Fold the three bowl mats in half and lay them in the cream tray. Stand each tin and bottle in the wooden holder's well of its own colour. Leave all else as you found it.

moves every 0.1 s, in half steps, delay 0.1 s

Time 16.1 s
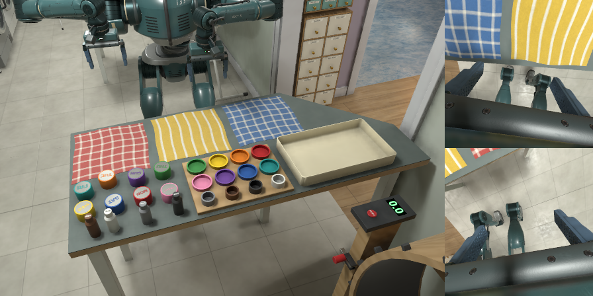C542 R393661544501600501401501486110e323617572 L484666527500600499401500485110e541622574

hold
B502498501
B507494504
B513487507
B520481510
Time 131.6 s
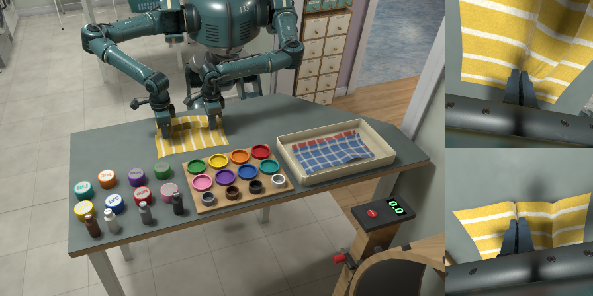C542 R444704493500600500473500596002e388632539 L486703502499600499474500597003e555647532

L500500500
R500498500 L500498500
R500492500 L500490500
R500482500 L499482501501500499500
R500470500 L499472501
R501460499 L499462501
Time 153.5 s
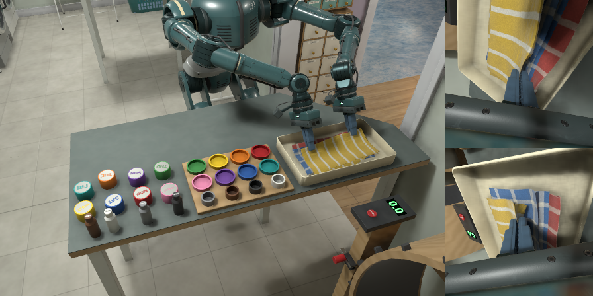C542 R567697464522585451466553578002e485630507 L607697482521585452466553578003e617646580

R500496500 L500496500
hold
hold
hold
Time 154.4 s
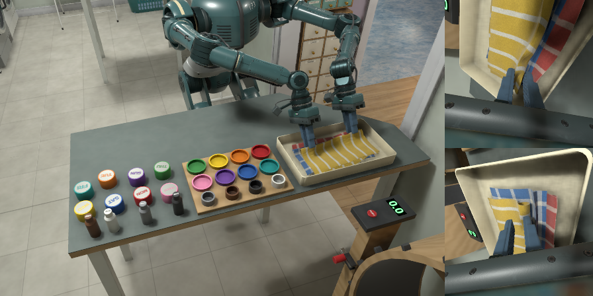C542 R566695467522585452466553578016e482627506 L606694485522585452465553578016e618645582

R491476521503500503503 L489476523504500501503
R491472521503500503500 L491474521
R491472521506500503504 L492472520506500503500
R491472521509500503500 L491470521507500504500
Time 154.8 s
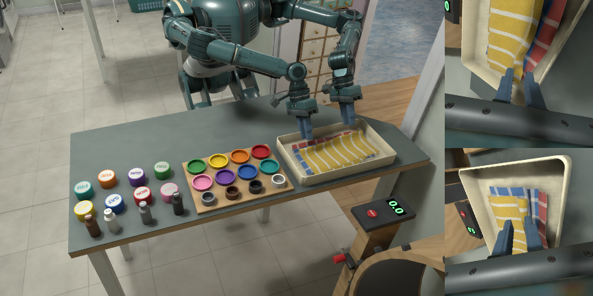C542 R564689471521586454464550579021e480622506 L604689489520586454465550579019e620642584

R491472521509500503503 L491472521509500503505
R489474523507500504500 L489474523509500503500
R486476523507500504504 L488476524510500504504
R485476524510500504500 L489476526510500504500
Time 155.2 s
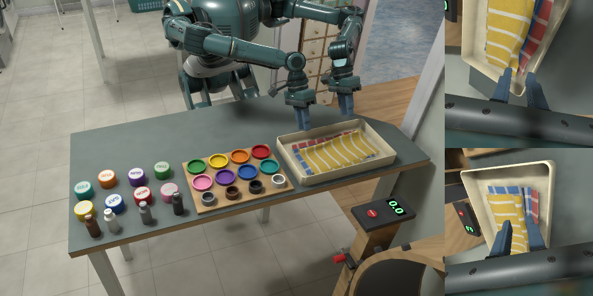C542 R562684476519589459463545581024e478619506 L602683494518589459464545582024e620639585

R485478524510500504504 L489476523507500504504
R485478524510500504500 L488476524510500504500
R484476526511500505504 L488478527511500505504
R482478524511500505500 L487478529511500505500
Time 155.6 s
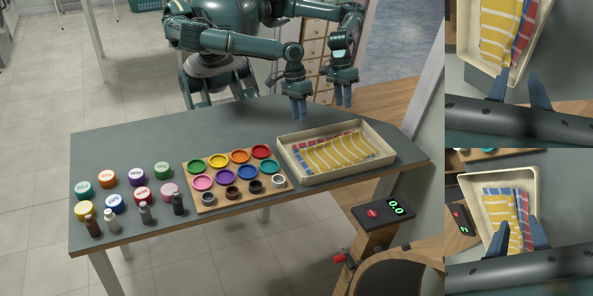C542 R558678482516593467462537585035e475615506 L599677500515593466463537585035e621636586

R482480524511500505503 L487480529511500505503
R482482524511500505500 L486482526510500504500
R485486522509500505500 L489486523510500504500
R488490516507500504500 L492490517509500503500e500484503
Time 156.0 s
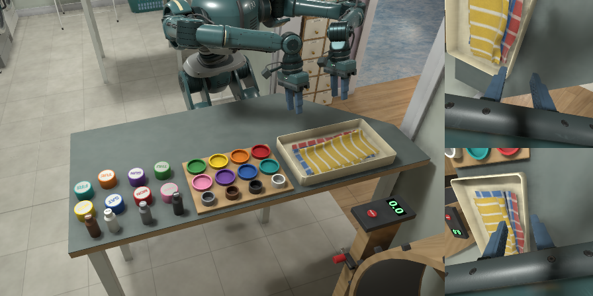C542 R554673488512596474460528587039e473613506 L596673506511596474462529588039e621634587

R492494512506502503500 L495492511506500503500e500486503
R496496504 L497496506e500498500
hold
R500500500
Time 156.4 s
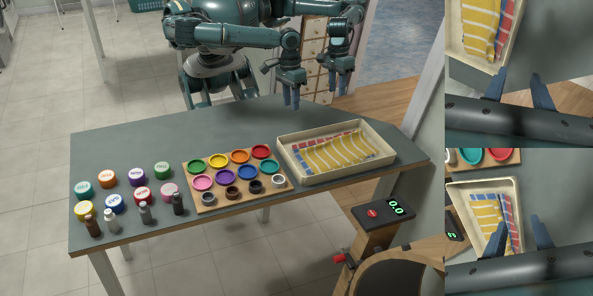C542 R553672490510597477461525589039e472613506 L595671508510597477461525589039e621632587

hold
hold
B500497504
B500492510
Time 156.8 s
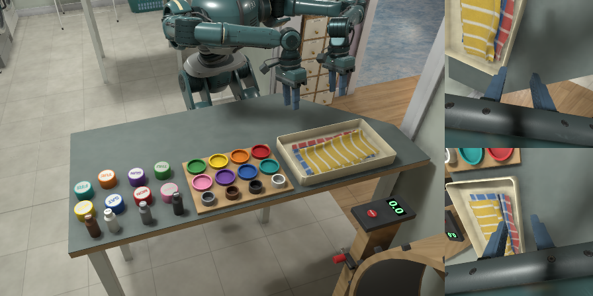C542 R553672490510597477460525588039e472613506 L595671509510597477461525589039e621632587

B499486517
B499480524
B499475530
B499471535
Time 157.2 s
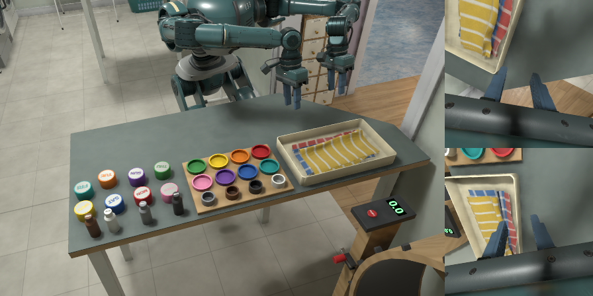C542 R554672490512597478454525585039e472613501 L595671512511597478455525586039e615632593

B499469539
B499467541
B499465543
B499465543
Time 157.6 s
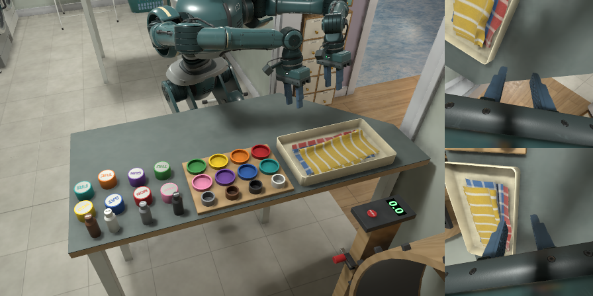C542 R556672492515597480444525579039e474613492 L594671519514597479444525579039e604632601

B499466542
B499468539
B499471536
B499475531
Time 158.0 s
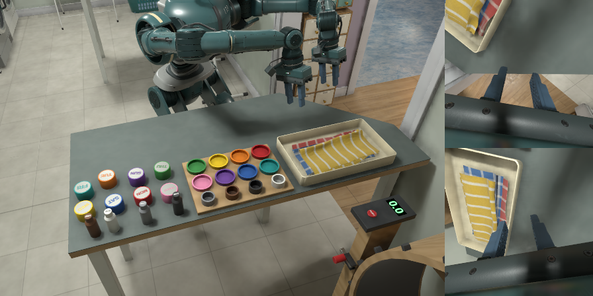C542 R557672493517597482435525571039e476613484 L591671525517597481435525572039e591632608

B500479526
B500485519
B499491512
B499496505
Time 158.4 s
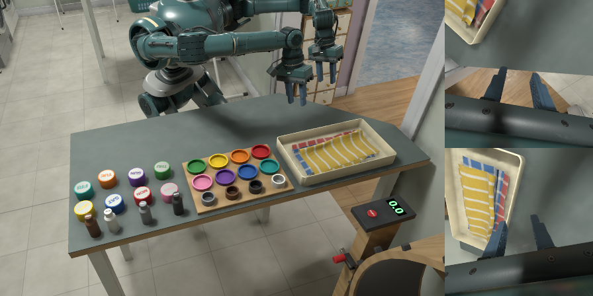C542 R558672494518597483430525567039e477613479 L590671528518597482431525568039e585632611

hold
hold
hold
hold
